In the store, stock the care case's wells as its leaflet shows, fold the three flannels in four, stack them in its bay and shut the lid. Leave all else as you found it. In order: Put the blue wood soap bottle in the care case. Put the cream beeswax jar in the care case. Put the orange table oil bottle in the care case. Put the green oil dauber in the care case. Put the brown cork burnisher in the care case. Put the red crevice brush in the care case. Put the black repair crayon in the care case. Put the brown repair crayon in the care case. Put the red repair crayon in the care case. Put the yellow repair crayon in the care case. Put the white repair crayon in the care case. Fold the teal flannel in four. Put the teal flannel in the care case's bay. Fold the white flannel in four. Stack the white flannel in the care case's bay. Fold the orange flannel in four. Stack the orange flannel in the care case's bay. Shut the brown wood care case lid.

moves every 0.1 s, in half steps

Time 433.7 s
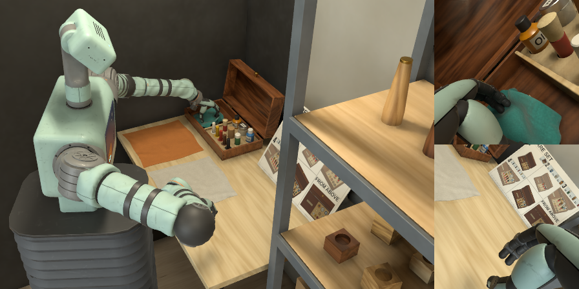C536 R491770523500600500578500563027t513520604i518559605m503559605e489693443 L493797710505600503411506455055t513495604i518427605m503427605e413729660

hold
L496500499
L496500499
L499500497
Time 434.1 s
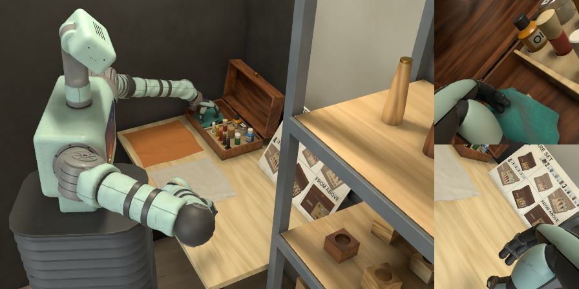C536 R491770523500600500578500563027t513520604i518559605m503559605e489693443 L493798710505600503411506455055t513495604i518427605m503427605e413730660

L499498497
hold
hold
Lt500504500i500496500m500495500
L502498501t500511500i500490500m500488500
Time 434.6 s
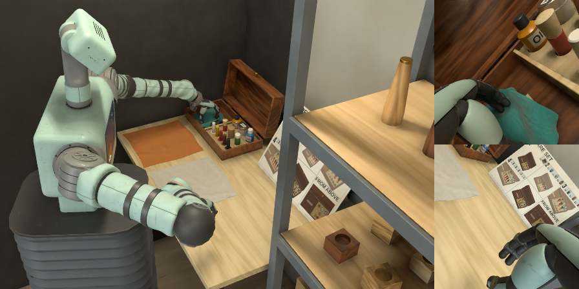C536 R491770523500600500578500563027t513520604i518559605m503559605e489693443 L493798710505600503411506455058t513496604i518425605m503425605e413730660

L504498501t500518498i500486500m500481500
L504498499t500519496i500487499m500483500
L504498501t501514495i500490498m500493500
L504496501t500504498i500497499m500501500
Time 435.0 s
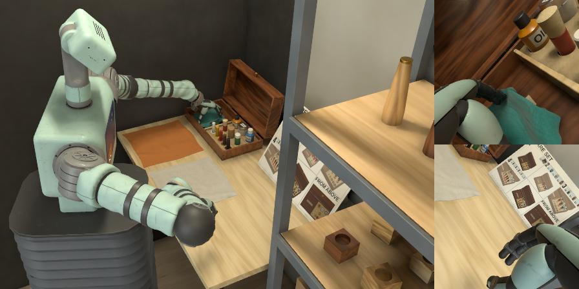C536 R491770523500600500578500563027t513520604i518559605m503559605e489693443 L494799711505600502411506455080t513516601i518410604m503408605e415730660

L504494501t500497501m500503500
L504496501i500501500
L504498499t500496502
L504498499
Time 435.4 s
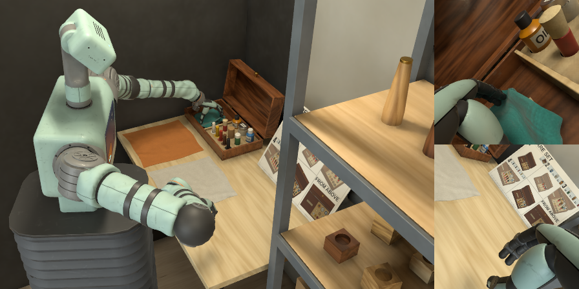C536 R491770523500600500578500563027t513520604i518559605m503559605e489693443 L496799711505600503411506455080t513512602i518411604m503410605e417731659

L504496501
L504496501
L504498499
L503498499
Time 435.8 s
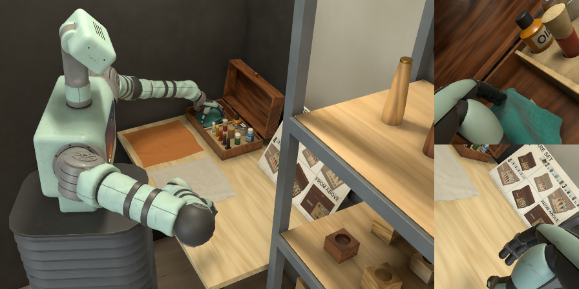C536 R491770523500600500578500563027t513520604i518559605m503559605e489693443 L497799712505600503411506455080t513511603i518411604m503410605e419731659

L502496501
Lt500499500
hold
Lt500498500
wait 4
Lt500499500
Lt500498500
Lt500497500
